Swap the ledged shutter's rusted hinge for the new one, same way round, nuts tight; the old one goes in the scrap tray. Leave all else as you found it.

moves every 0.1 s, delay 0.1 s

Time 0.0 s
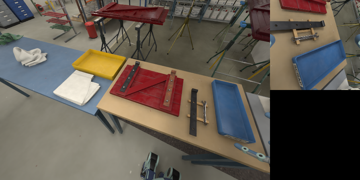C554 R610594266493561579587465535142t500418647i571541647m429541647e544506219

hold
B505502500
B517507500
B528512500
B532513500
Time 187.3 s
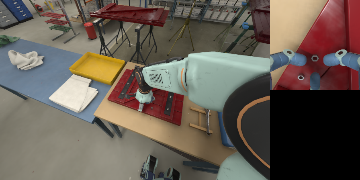C554 R512634320501600500533500595032t500476633i521512632m480512633e538520256

hold
R501501500t500505500i496498500m504497500
R501504500
R501509500t500505500i496498500m505497500
R500511501500499501500t500503500i496498500m505497500
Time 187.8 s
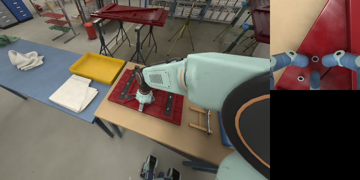C554 R512636320501600500533500595023t500481633i517510632m483509633e538521257

R500511501t500503500i496498500m505497500
R501508500t500503500i496498500m505497500
R500505500t500504500i496497500m505497500
R500502500t500504500i496497500m505497500
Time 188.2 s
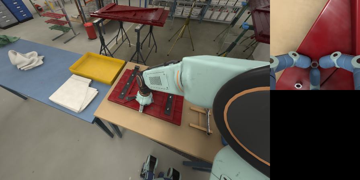C554 R512639320500600500532500595013t500485633i513508633m489506633e538522259

Rt500504500i496497500m505497500
Rt500501499i498499499m502499498
Rt500503497i494497496m506497495
Rt500506495i490495492m509495491
Rt500507495m510495492
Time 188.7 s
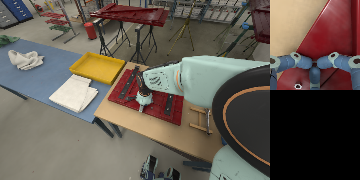C554 R512639320500600500532500595008t500487632i511506632m492505632e538522259

R500499500t500505497i493496494m507496494
R500497500i492495494m508495494
R500494500
R500490500
R500483500
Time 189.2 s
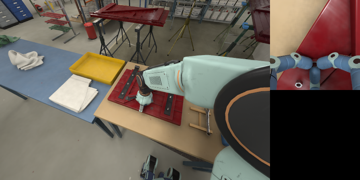C554 R512637320500600500532500595008t500487632i511506632m492505632e538521257

R500477500500499500500t500504497i493497495m507496495
R503476501501493500500
R507481502502485500500
R514487504505471500500i493496495
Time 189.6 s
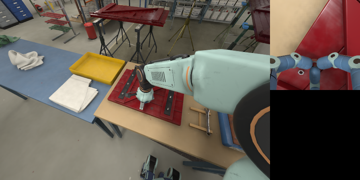C554 R513629320500600501527499596008t500487632i511506632m492505632e539519254

R521492505507459499500
R524493505508453497500t500505497i492496494
R524494506509452496500t500506496i491495493m509495493
R524494506509452494500t500507496
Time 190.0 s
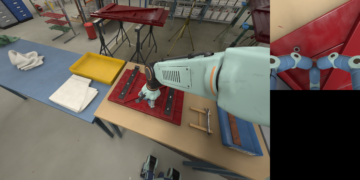C554 R522624323499599512463488592008t500487632i511506632m492504632e545515246

R524494506509451492500
R524495506508452491500
R524497506506452490500i490494492
R524499506501452489500
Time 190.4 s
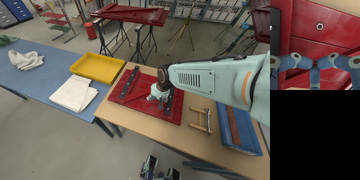C554 R531622325498597522414487550008t500487632i511506632m492505632e548513242

R524503507497452488500
R523505508495452489500
R524506508493451491500
R524506507493452492500
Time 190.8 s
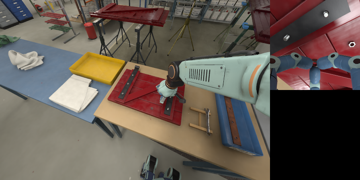C554 R542623328499598518402503479008t500487632i511506632m492505632e550514245

R524506507493451494500
R522506507493454496500
R520506507493459497500
R515505505495467498500
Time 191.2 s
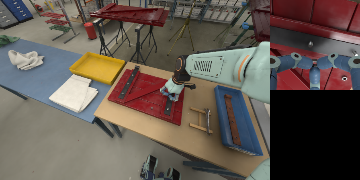C554 R553626331499600505448504415008t500487632i511506632m492505632e553520255

R510503503497477499500
R506501501499489499500
Rt500505496i492495493m508495494
R500500500500499500500t500504497i493496495m506496496
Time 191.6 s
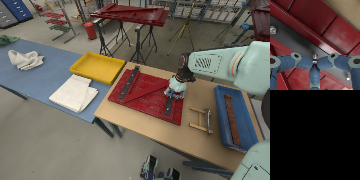C554 R557627332500600500474500404008t500487632i511506632m492505632e554522257

hold
hold
hold
R499502500
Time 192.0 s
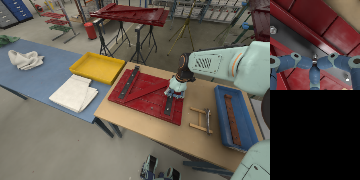C554 R557627332500600500475500403008t500487632i511506632m491504632e554522257

R498504499
R498505499
R499504500
R499504500
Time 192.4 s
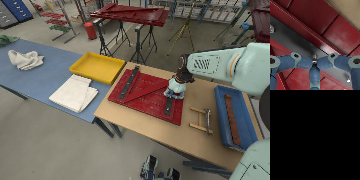C554 R557629332500600500474500403008t500487632i511506632m491504632e554522258

R499505499
R499505499
R500505500
R500505500
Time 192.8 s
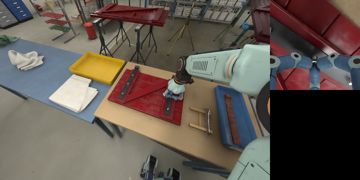C554 R556630332500600500474501403008t500486632i511506632m492504632e554522259

R500505500t500505497i492495494m507496495
R500503500i493496495m506497496
Ri492495494
Rt500506496i491495493m507496494
Rt500507496i490494492m508495494
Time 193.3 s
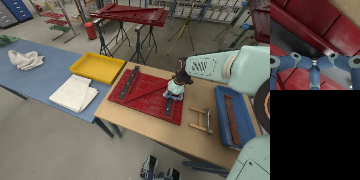C554 R557632332500600500474500403008t500486632i511506632m492504632e554523259

R499501500499503500500
R499501501499514500500
R499502501500528500500
R500502501500542500500
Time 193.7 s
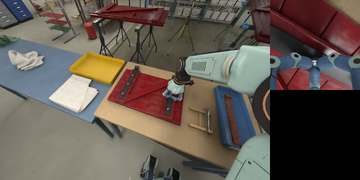C554 R556632332500600500461500408008t500487632i511506632m492504632e554523260

R500502502500552500500
R500502502499555499500
R501502502499557499500
R501502501500557499500
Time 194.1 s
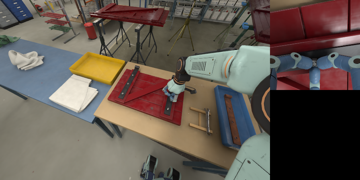C554 R557632332500600500408500461008t500487632i511506632m492504632e554523260

R501502501500558499500
R502502501499557500500
R502502500500557500500
R502502500500556499500
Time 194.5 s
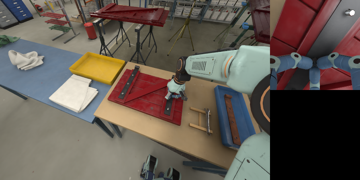C554 R557632333500600500416500554008t500487632i511506632m492504632e554524260

R502502500499557499500
R502502499499557500500
R502502499500556500500
R501502498500557499500
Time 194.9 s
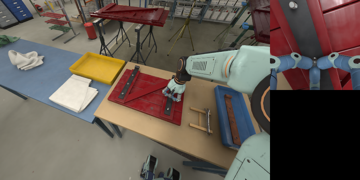C554 R558632333500600500486500599008t500487632i511506632m492504632e554524260

R501502498500556499500
R501502498500557500500
R501502498499557500500
R500502498499557500500
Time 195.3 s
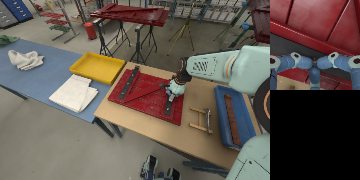C554 R558632332500600500557500582008t500487632i511506632m492504632e554523260

R500502498500557499500
R499502498500558499500
R499502498499557499500
R499502499499556500500
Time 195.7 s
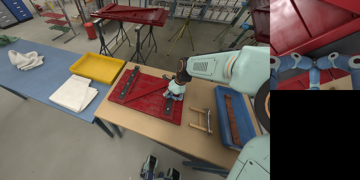C554 R558632332500600500599500510008t500487632i511506632m492504632e554523259

R499502499500557500500
R498502499500557499500
R498502500499556499500
R498502500499557499500
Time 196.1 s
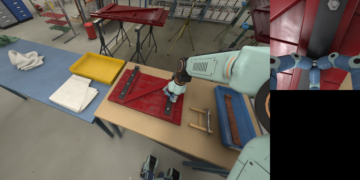C554 R557632331500600500573500432008t500487632i511506632m492504632e554523259

R499502500500553499500
R499502500500534500500
hold
hold
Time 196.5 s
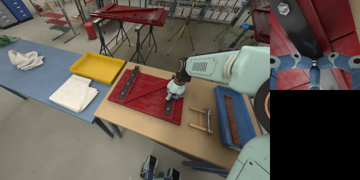C554 R557632331500600500520500402008t500487632i511506632m492504632e554523259

hold
R500500500
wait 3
R500501500500499500500t500504497i494496495m505497496
R500502500500496500500t500501499i499499499m501499499
R500502500500483500500t500498500i502501500m498501500
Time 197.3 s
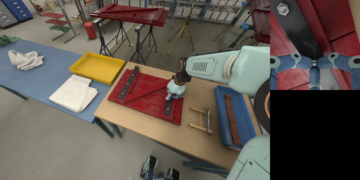C554 R557632331500600500522500402008t500486632i511506632m492504632e554523259

R500502500500469500500t500496500i504502500m496502500
R500502500500455500500t500495500i504502500m496503500
R500501500500445500500
R500500501500441501500t500499500m496503500
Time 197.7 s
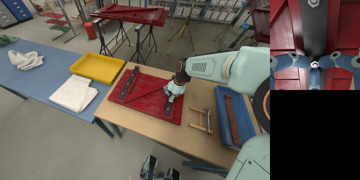C554 R557633331500600500576500435016t500482632i515508632m488507632e554523260

R500499501500441501500i501501501
R500500500500442501500t500501501
R500500500500441501500m499501501
R500500500500441501500
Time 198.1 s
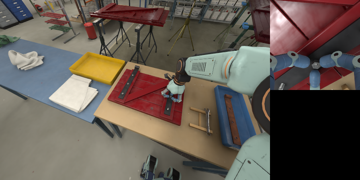C554 R557633332500600500598500519019t500482633i515509633m485509632e554523260

R500500500501441501500
R500500500501442501500
R501500500500441501500
R501500500500441500500
